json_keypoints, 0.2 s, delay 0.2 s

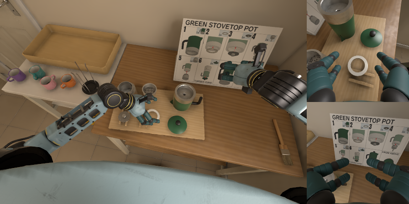R 517 -226 256, 81 14 -57, 18 -98 0, 32, tips 19 -24 109, 19 24 109, -19 24 109, -19 -24 109. L 382 49 83, 19 -60 -78, -97 -24 -5, 85, tips 18 51 131, 19 -51 131, -19 -51 131, -19 51 131. Base. Head 8 62. Camera 116 8 673, 46 7 -88, 14 -99 0
{"right": {"points": [420.3, -242.8, 324.5, 512.5, -200.0, 255.6, 521.7, -251.3, 255.7], "thumb": [18.6, -24.0, 109.2], "index": [18.6, 24.3, 109.2], "middle": [-18.6, 23.9, 109.5], "ring": [-18.6, -24.4, 108.7]}, "left": {"points": [358.8, 121.4, 176.5, 330.5, 36.7, 80.6, 432.6, 62.2, 85.8], "thumb": [18.4, 50.8, 130.9], "index": [18.6, -50.7, 131.4], "middle": [-18.6, -50.5, 131.4], "ring": [-18.6, 50.7, 131.1]}, "base": [0.0, 0.0, 0.000], "head": [0.140, 1.082]}

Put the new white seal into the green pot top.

{"right": {"points": [420.4, -242.9, 324.4, 512.6, -200.0, 255.5, 521.7, -251.6, 255.6], "index": [18.6, 24.3, 109.3], "middle": [-18.6, 23.6, 109.4], "ring": [-18.6, -24.3, 108.4]}, "left": {"points": [361.3, 117.8, 165.2, 333.8, 33.3, 69.3, 434.5, 58.5, 74.5], "thumb": [18.4, 49.7, 130.9], "index": [18.6, -50.0, 130.6], "middle": [-18.6, -49.8, 130.5], "ring": [-18.6, 49.6, 131.1]}}
